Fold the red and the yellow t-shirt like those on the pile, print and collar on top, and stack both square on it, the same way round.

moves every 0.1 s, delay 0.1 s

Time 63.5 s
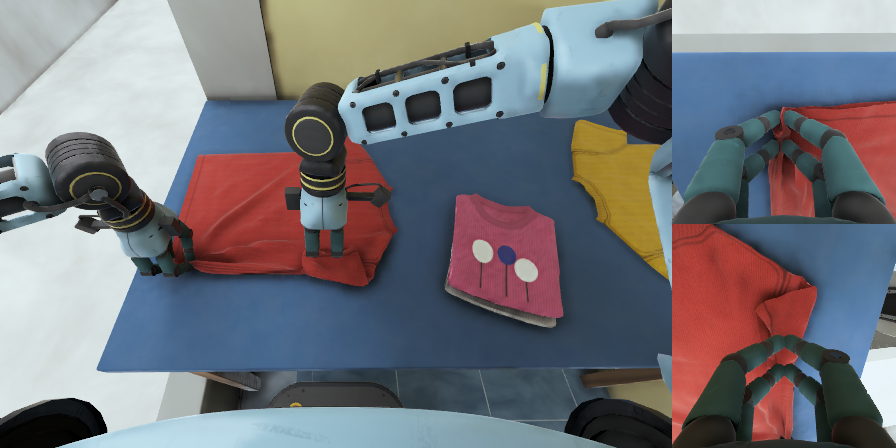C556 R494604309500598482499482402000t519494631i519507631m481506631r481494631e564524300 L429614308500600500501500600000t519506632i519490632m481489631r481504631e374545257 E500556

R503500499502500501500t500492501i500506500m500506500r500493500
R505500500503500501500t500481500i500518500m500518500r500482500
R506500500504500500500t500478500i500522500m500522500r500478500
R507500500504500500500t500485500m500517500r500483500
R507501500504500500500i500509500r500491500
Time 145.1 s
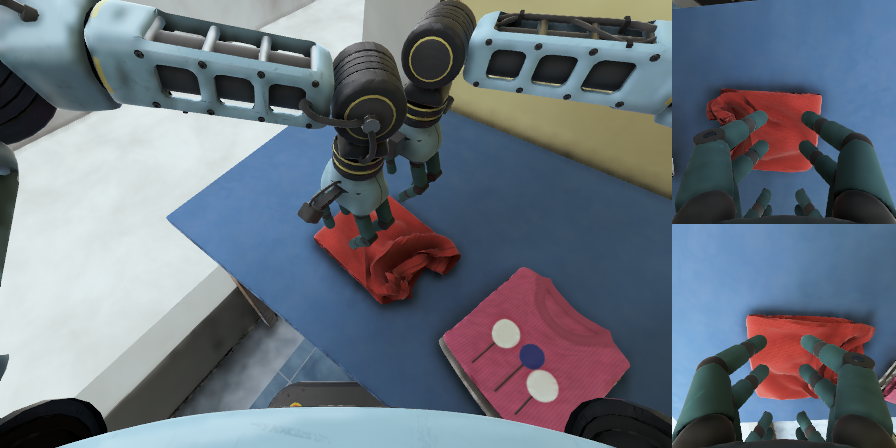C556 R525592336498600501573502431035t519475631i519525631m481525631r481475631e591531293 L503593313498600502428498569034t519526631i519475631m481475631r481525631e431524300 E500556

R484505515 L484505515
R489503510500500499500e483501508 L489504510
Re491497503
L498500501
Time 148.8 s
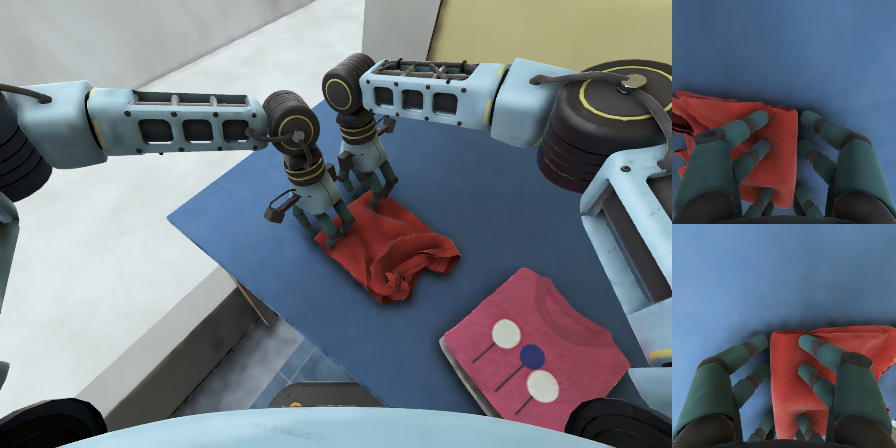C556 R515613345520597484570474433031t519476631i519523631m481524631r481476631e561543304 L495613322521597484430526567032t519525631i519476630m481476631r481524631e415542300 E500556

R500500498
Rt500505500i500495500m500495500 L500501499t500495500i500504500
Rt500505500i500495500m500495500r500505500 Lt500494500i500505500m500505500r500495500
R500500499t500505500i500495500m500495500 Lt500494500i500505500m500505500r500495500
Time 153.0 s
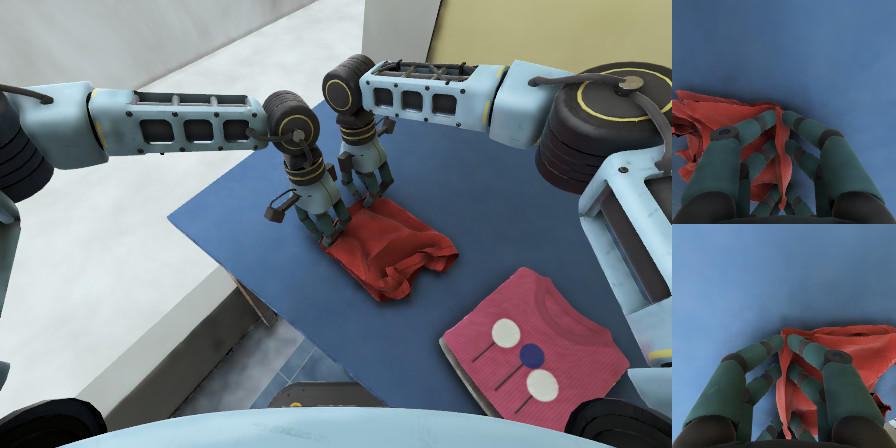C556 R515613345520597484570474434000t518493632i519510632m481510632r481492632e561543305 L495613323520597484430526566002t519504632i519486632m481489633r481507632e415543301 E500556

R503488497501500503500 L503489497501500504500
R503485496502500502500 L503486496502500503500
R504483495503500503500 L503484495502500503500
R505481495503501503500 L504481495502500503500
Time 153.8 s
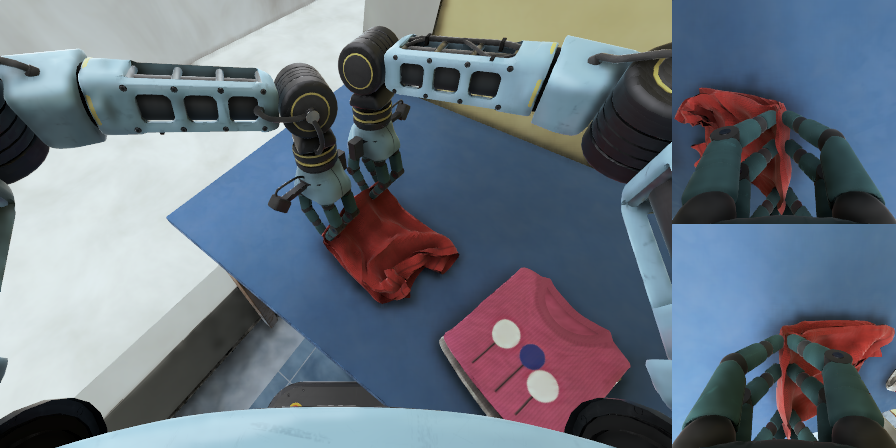C556 R518602342513598488571482432000t518493632i519510632m481510632r481492632e570538303 L497603320513598487429518568002t519504632i519487632m481489632r481507632e419536301 E500556

R509473490503500504500 L509473490504500504500
R511470489503500504500 L510471488504500505500
R512469488504500504500 L512469487504500504500
R514468486504500504500e525485487 L513468486504500505500
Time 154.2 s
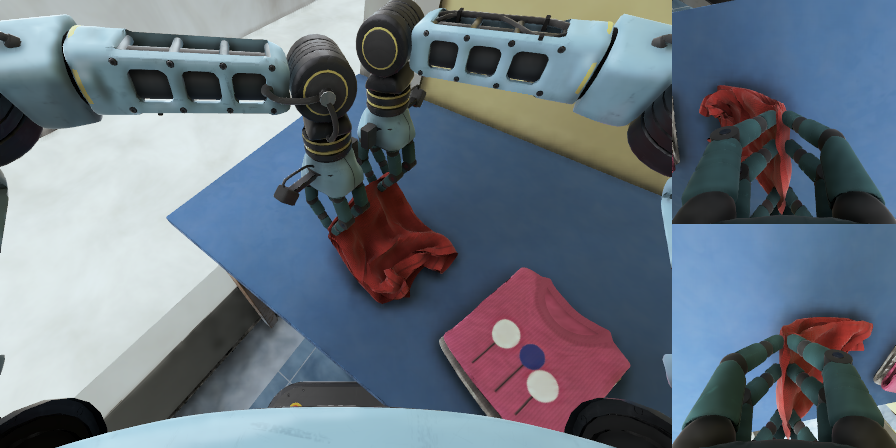C556 R521593339509599492572488432000t518493632i519510632m481509632r481492632e577534300 L500593317508599491428512568002t519504632i519487632m481490632r481507632e422531300 E500556

R514468486504500504500e524485486 L514468486504500504500
R513469486503500504500e522487486 L513469486504500504500
R512470487503500504500e519489487 L512471487503500504500
R510472489503500503500 L510472489503500503500
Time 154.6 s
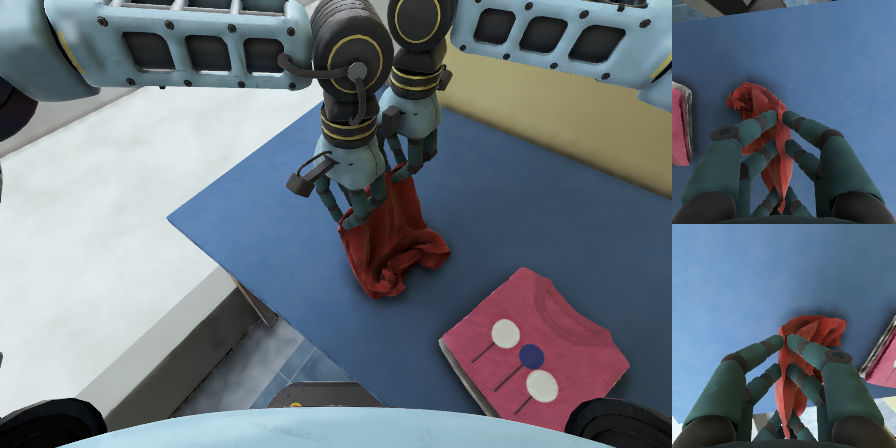C556 R525583335504600497573495431000t518493632i519510632m481509632r481492632e586529296 L504583313503600496427505568002t519505632i519487632m481490632r481507632e427524299 E500556

R509474490502500503500 L509474490503500503500
R507476492502500502500 L507476491
R507478492502500502500 L507478492502500502500
R506480493502500502500 L505480493502500502500
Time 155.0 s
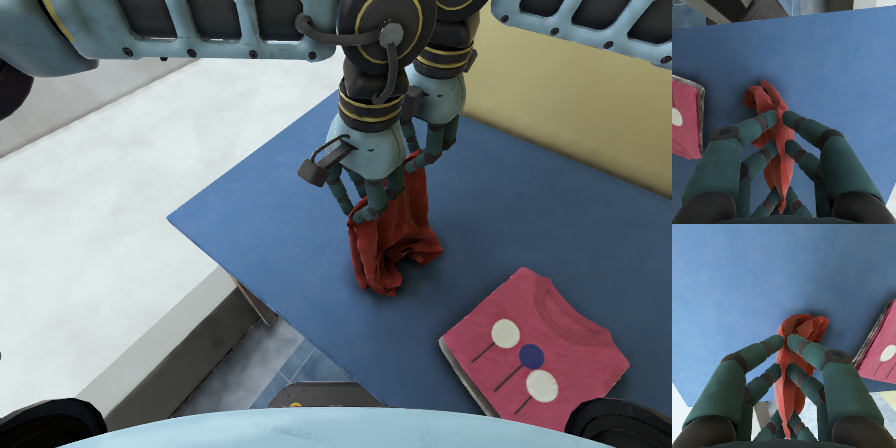C556 R528574333500600500573500431000t518493632i519510632m481509632r481492632e591526292 L507575310500600499427501568002t519505632i519487632m481490632r481507632e431519298 E500556

R505481493 L505481493502500502500
R504483494501500502500 L504483494501500502500
R503484495 L504485495501500502500
R503487496501500501500 L503487496
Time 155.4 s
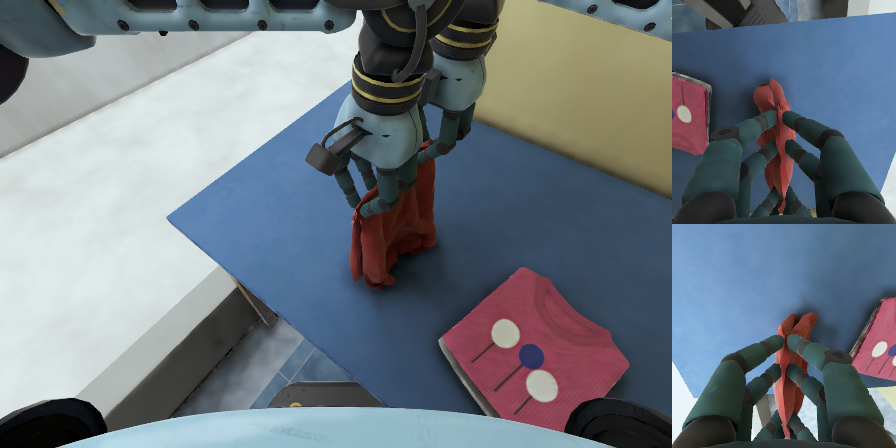C556 R530568331498600502573502431000t518493632i519510632m481509632r481492632e594525289 L509569309498600501427498568001t519505632i519487632m481490632r481507632e434515296 E500556

R502489496 L502489496501500501500
R501492497 L501492497
hold
hold
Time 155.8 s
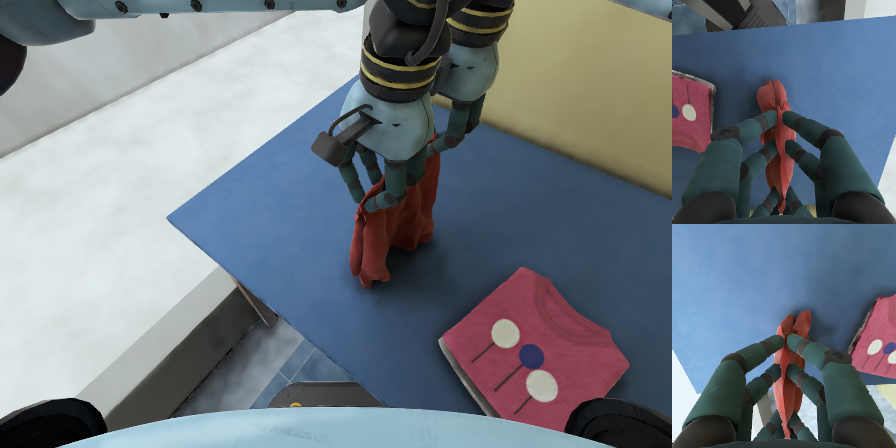C556 R530565330497600502573503431000t518493632i519510632m481509632r481492632e595524288 L510565308497600502427497568001t519505632i519487632m481490632r481507632e436514296 E500556

hold
hold
hold
hold
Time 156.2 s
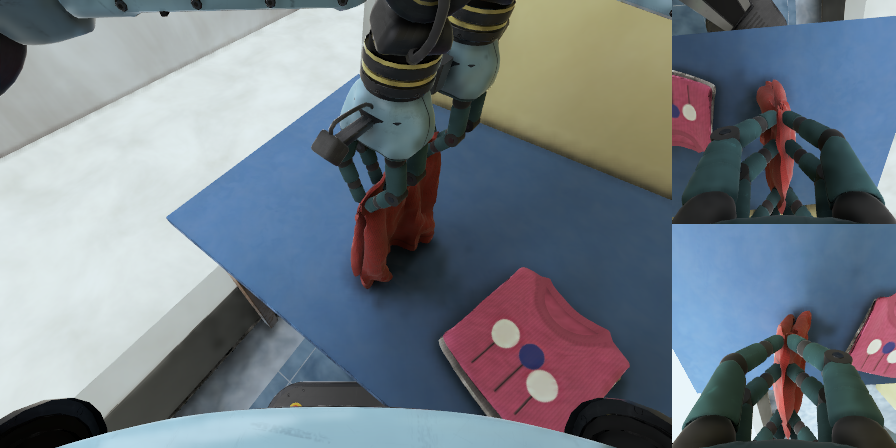C556 R530565330498600502573503431000t518493632i519510632m481509632r481492632e595524288 L510565308497600502427497568001t519505632i519487632m481490632r481507632e436513295 E500556

L498500498
hold
R498500499
L499499499
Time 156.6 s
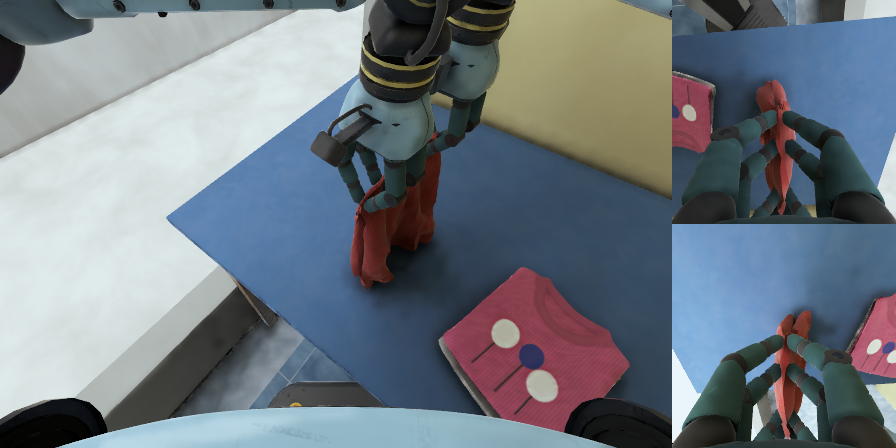C556 R530565330498600502573503431000t518493632i519510632m481509632r481492632e595524288 L509565308497600502427496568001t519505632i519487632m481490632r481507632e435513295 E500556

hold
hold
R500499499
R500498499e500497499 L499498499
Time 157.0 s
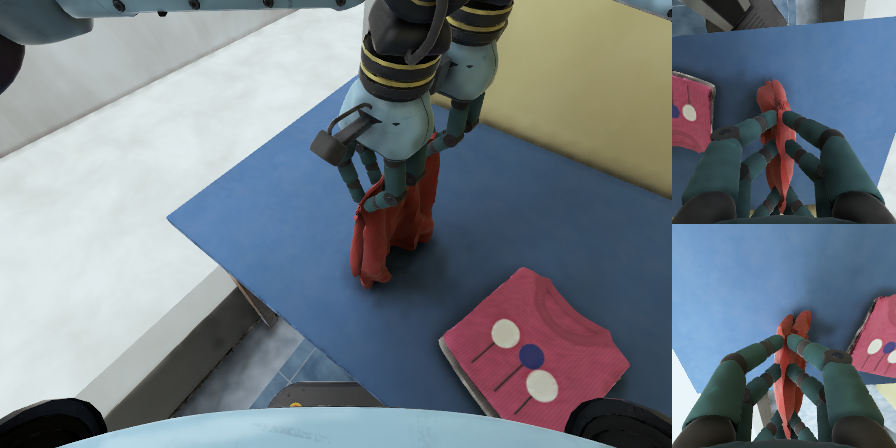C556 R530565330498600502573503431000t518493632i519510632m481509632r481492632e595524288 L509565308497600502427497568001t519505632i519487632m481490632r481507632e435513295 E500556

R500492499e500491499 L499493499e500491499
R499484499e500483499 L499485499e500483499
R499475498e499476500 L499475498e500475499
R499469498e499472500 L499469498e500472499
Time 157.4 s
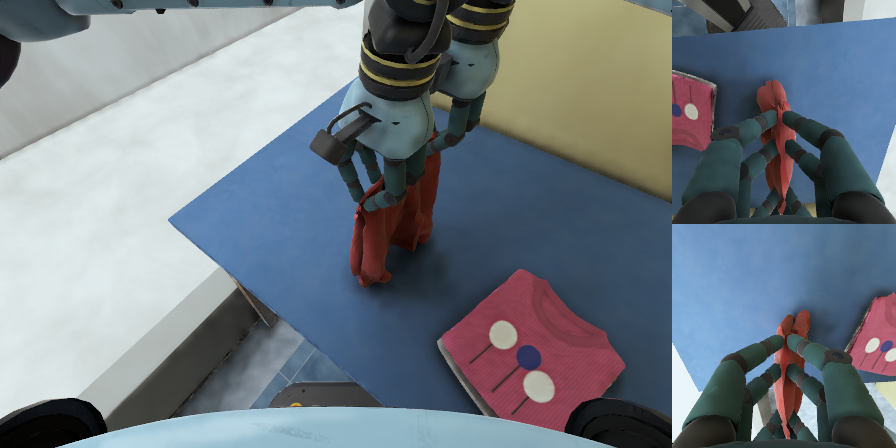C556 R530565330498600502573503431000t518493632i519510632m481509632r481492632e595524288 L509565308497600502427497568001t519505632i519487632m481490632r481507632e435514295 E500556

R499467499e499471500 L499467498e500471499
R499470499e499472500 L499471499e500473500
R499478499e500476501 L499478499e500476501
hold
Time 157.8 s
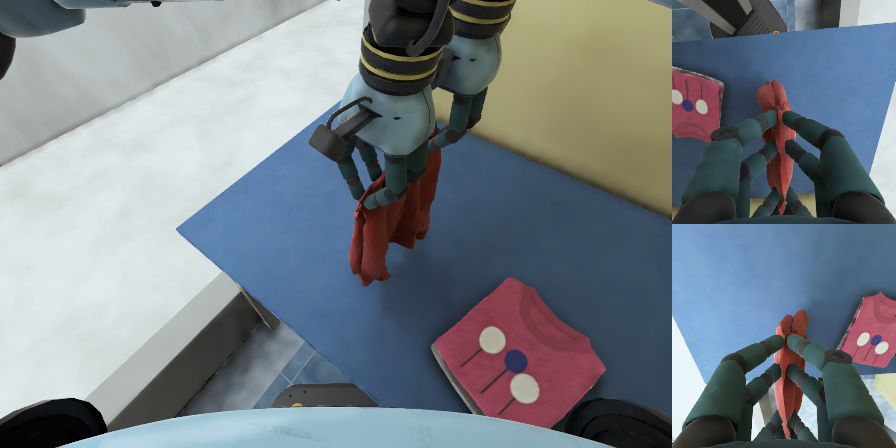C556 R530564330498600502573503431000t518493632i519510632m481509632r481492632e595523288 L509564308497600502427496568001t519505632i519487632m481490632r481507632e435513295 E500556

hold
hold
hold
hold
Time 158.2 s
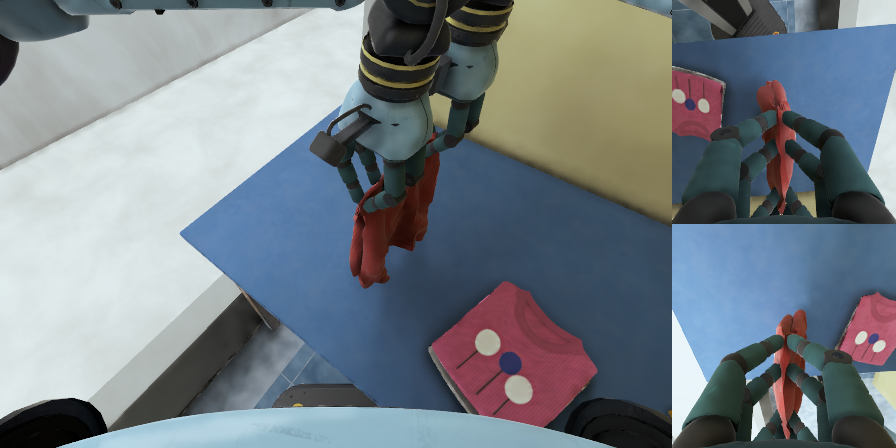C556 R530565330498600502573503431000t518493632i519510632m481509632r481492632e595523288 L509565308497600502427496568001t519505632i519487632m481490632r481507632e435513295 E500556

hold
hold
hold
hold
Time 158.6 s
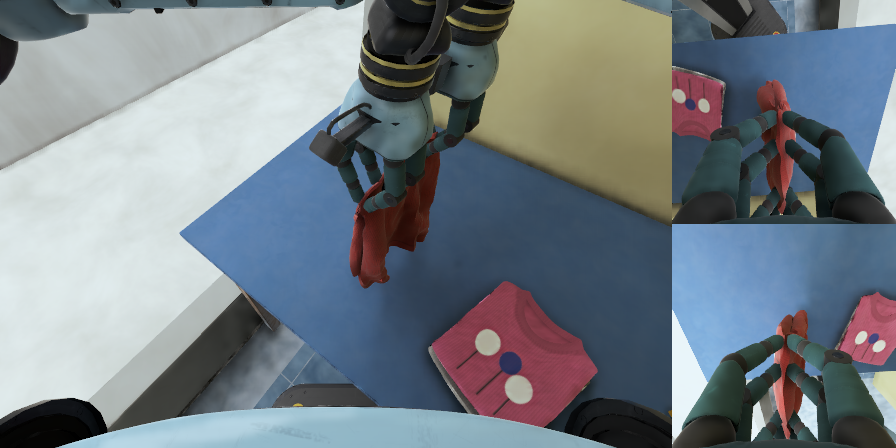C556 R530565330498600502573503431000t518493632i519510632m481509632r481492632e595523288 L509565308497600502427496568001t519505632i519487632m481490632r481507632e435513295 E500556

hold
hold
hold
hold
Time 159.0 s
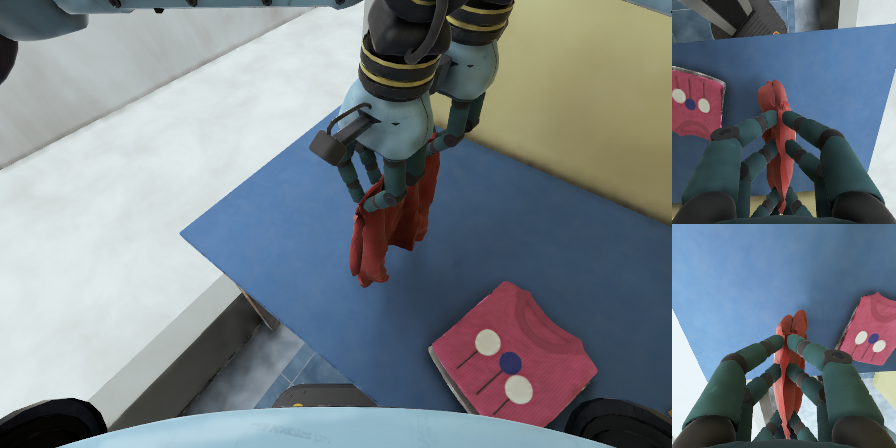C556 R530565330498600502573503431000t518493632i519510632m481509632r481492632e595523288 L509565308497600502427497568001t519505632i519487632m481490632r481507632e435513295 E500556

B500500499
B499501494
B496502485
B494504475
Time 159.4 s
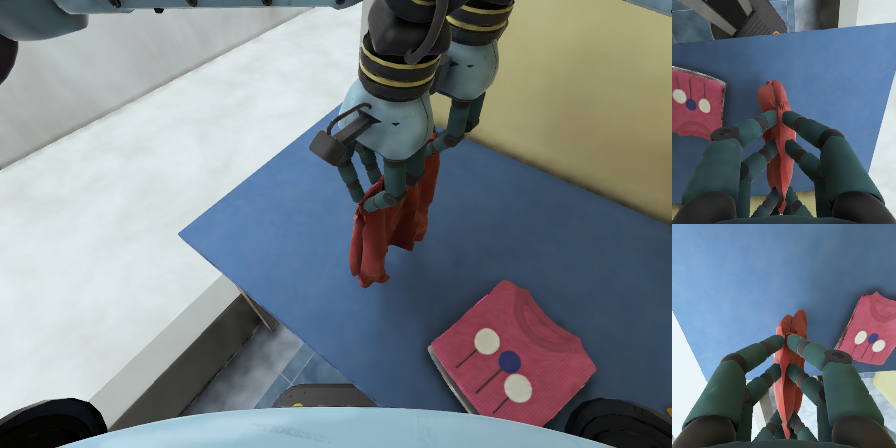C556 R530565330498600502573503431000t518493632i519510632m481509632r481492632e595523287 L509565307497600502427497568001t519505632i519487632m481490632r481507632e435512294 E500556

B491506465
B489507456
B487508447
B486510440
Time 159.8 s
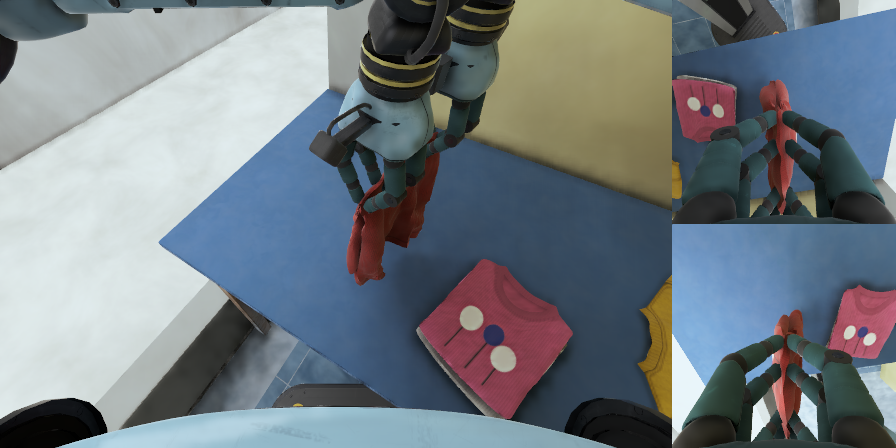C556 R530565329498600502573503431000t518493632i519510632m481509632r481492632e594523290 L509565307497600502427497568001t519505632i519487632m481490632r481507632e434512294 E500556

B484511433
R499499499 B483512428
B482512423
B481513420
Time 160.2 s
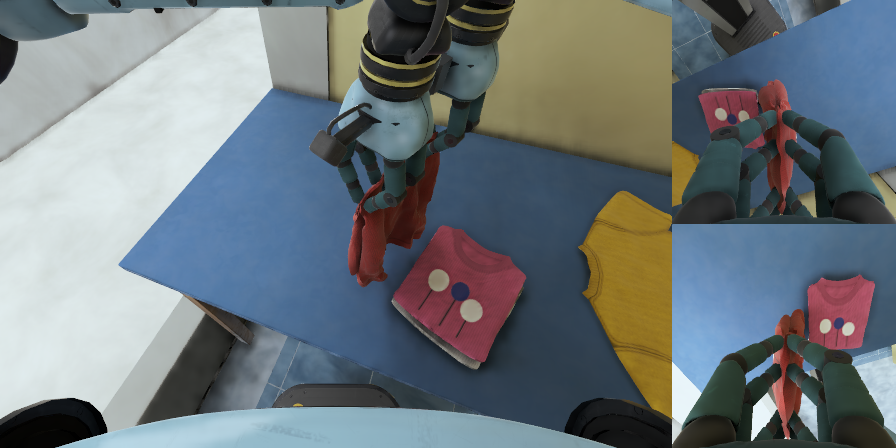C556 R530565330497600502573503431000t518493632i519510632m481509632r481492632e593523291 L509565307497600502427496568001t519504632i519487632m481490632r481507632e434512294 E500556

B481513419
B481514418
B481514419
B481513421
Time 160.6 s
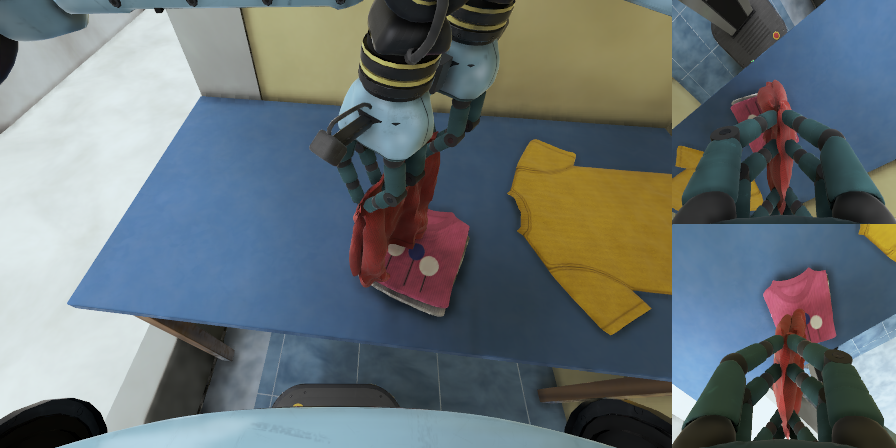C556 R530565330497600502573503431000t518493632i519510632m481509632r481492632e593523292 L509565308497600502427496568001t519504632i519487632m481490632r481507632e433512294 E500556

B482512425
B483511430
B485510436
B487509442
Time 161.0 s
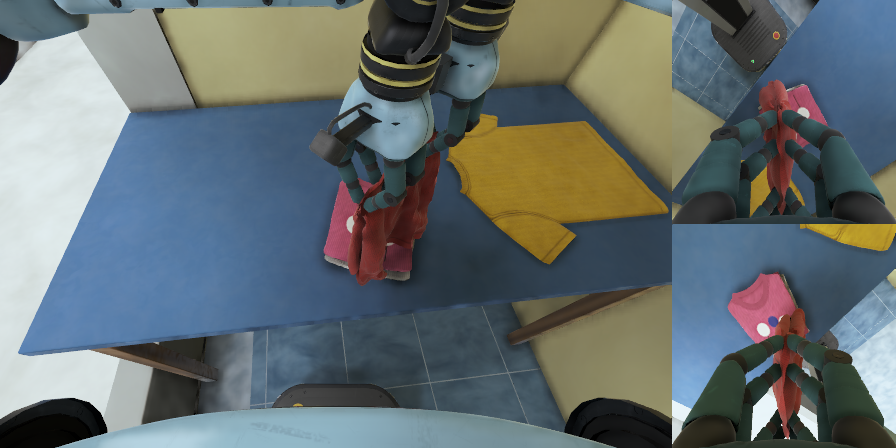C556 R530565330497600502573503431000t518493632i519510632m481509632r481492632e593523291 L509565308497600502427496568001t520504632i519487632m481490632r481507632e434513294 E500556

B488508450
B490507459
B492505468
B495503478
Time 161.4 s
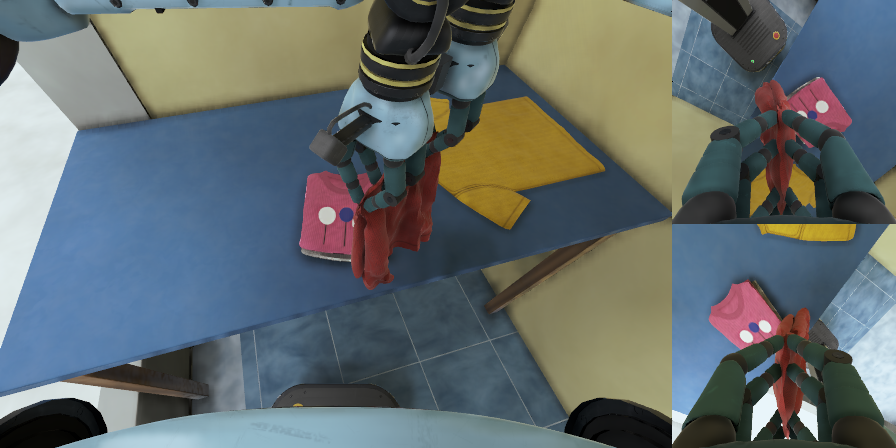C556 R530565330497600502573503431000t518493632i519510632m481509632r481492632e594523289 L509565308497600502427496568001t520504631i519487632m481490632r481507632e435513295 E500556

B497502488
hold
hold
hold
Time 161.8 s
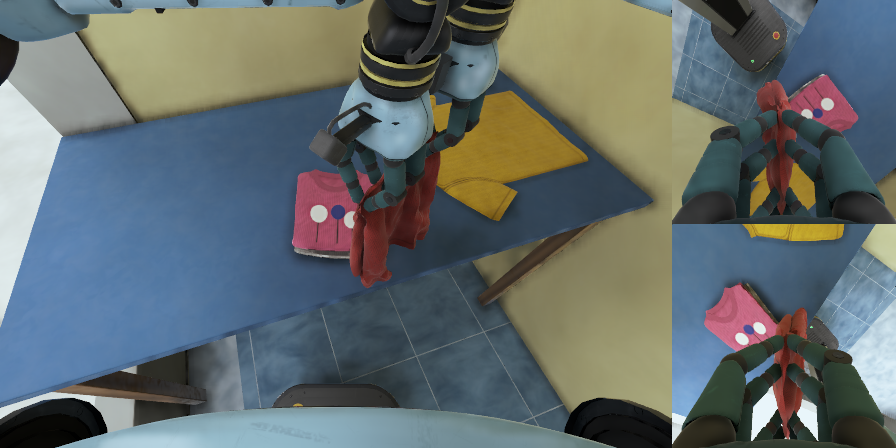C556 R530565330497600502573503431000t518493632i519510632m481509632r481492632e595523288 L509565308497600502427496568001t520504631i519487632m481490632r481507632e435513295 E500556

hold
hold
hold
R498500504501503500500 L496500506501503500500
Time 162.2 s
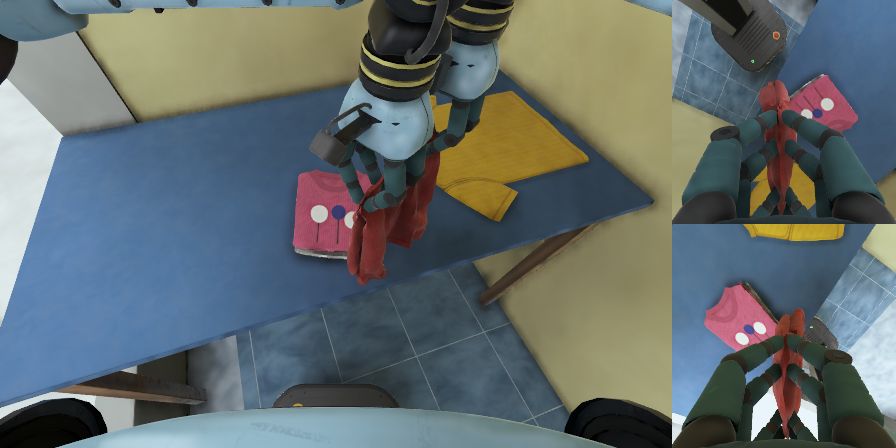C556 R530565330497600502573503431000t518493632i519510632m481509632r481492632e595523288 L509565308497600502427496568001t520504631i519487632m481490632r481507632e435512295 E500556

R497500509501505501500 L493500513502505500500
R496500515502507501500 L490500520502508501500
R495500518502509502500 L489499524502509501500
R494499520502510502500 L487499528502510501500
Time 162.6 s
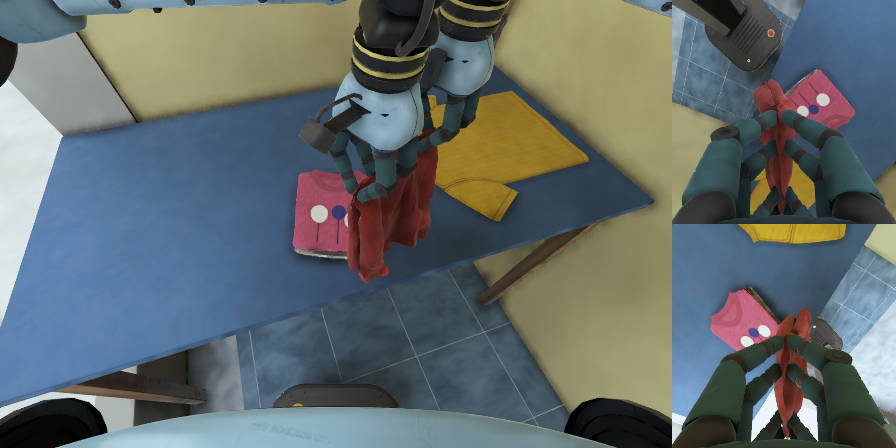C556 R530565333497600504569505428000t518494632i519510632m481509632r481492632e594523288 L507565312497600504431495573001t520504631i519487632m481490632r481507632e434513295 E500556

R494499521502511502500 L486500530503511502500
R494499524503512502500 L485500533503512502500
R493500525503513502500 L485500536503513502500
R492500527504514502500e483498509 L484500539503513502500
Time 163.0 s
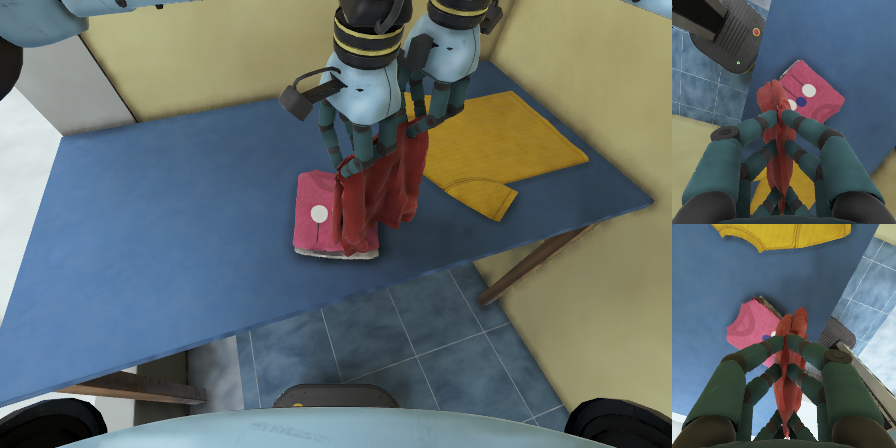C556 R528565341495600506559508420000t518494632i519510632m481509632r481492632e590523291 L503565323495600506441492581001t520504631i519487632m481490632r481507632e433515296 E500556

R491500528504514502500e481497509 L483500541504514502500
R491499529504515501500 L483500542504515502500
R491499529504515501500 L483500543504515502500
R491499529504516501500 L483500544504515502500
